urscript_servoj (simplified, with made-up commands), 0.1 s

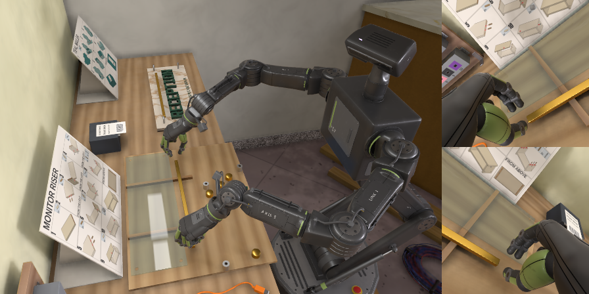R joints 87 34 -87 78 58 -63 50, 649 -184 66, 4 0 -100, 100 0 4, 20, tips 15 29 125, 24 64 126, 7 65 126, -10 40 66, -22 39 59. L joints 81 40 -78 78 57 -64 44, 647 220 66, 4 -1 -100, -100 -1 -4, 20, tips 15 -29 124, 24 -64 125, 7 -65 125, -10 -40 66, -22 -38 59. Torso joints 330. Base. Camera 714 873 984, -17 -74 -65, -98 21 1
right: servoj([1.5131, 0.5949, -1.5198, 1.3567, 1.0059, -1.1012, 0.8801])
right: rq_move(201)
right: set_thumb([0.015, 0.029, 0.125])
right: set_index([0.024, 0.064, 0.126])
right: set_middle([0.007, 0.065, 0.126])
right: set_ring([-0.010, 0.040, 0.066])
right: set_little([-0.022, 0.039, 0.059])
left: servoj([1.4096, 0.6896, -1.3577, 1.3690, 0.9868, -1.1157, 0.7631])
left: rq_move(201)
left: set_thumb([0.015, -0.029, 0.124])
left: set_index([0.024, -0.064, 0.125])
left: set_middle([0.007, -0.065, 0.125])
left: set_ring([-0.010, -0.040, 0.066])
left: set_little([-0.022, -0.038, 0.059])
set_torso([0.330])
set_base([0.000, 0.000, 0.0000])

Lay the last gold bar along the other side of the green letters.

right: servoj([1.5036, 0.5518, -1.5206, 1.3534, 0.9797, -1.1155, 0.9207])
right: set_thumb([0.015, 0.030, 0.124])
right: set_middle([0.007, 0.064, 0.126])
right: set_little([-0.021, 0.039, 0.059])
left: servoj([1.4031, 0.6609, -1.3633, 1.3810, 0.9545, -1.1292, 0.8044])
left: set_ring([-0.010, -0.040, 0.065])
left: set_little([-0.021, -0.039, 0.059])
set_base([0.000, 0.000, 0.0001])
